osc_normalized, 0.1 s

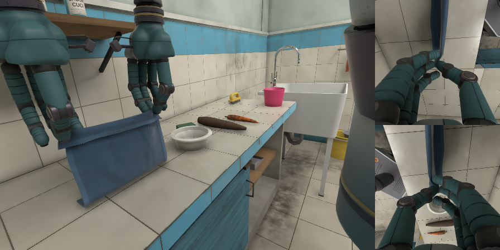R 396 557 223, 2 8 -100, 76 65 7, 1, tips 0 -13 231, 37 -3 231, 0 17 236, -37 -3 230. L 217 761 222, 9 1 -100, -76 -65 -8, 1, tips 0 10 229, 37 -5 232, 0 -20 236, -37 -3 231. Camera -220 506 343, 95 -8 -31, -11 -99 -8

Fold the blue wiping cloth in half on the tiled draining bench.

[-0.064, -0.057, -0.085, -0.014, 0.016, -0.001, 1.00, 0.000, 0.000, 0.000, 0.000, 0.000, 0.000, 0.000, 0.000, 0.000, 0.000, 0.000, 0.000, -0.063, -0.053, -0.089, -0.009, 0.022, -0.001, 1.00, 0.000, 0.000, 0.000, 0.000, 0.000, 0.000, 0.000, 0.000, 0.000, 0.000, 0.000, 0.000]
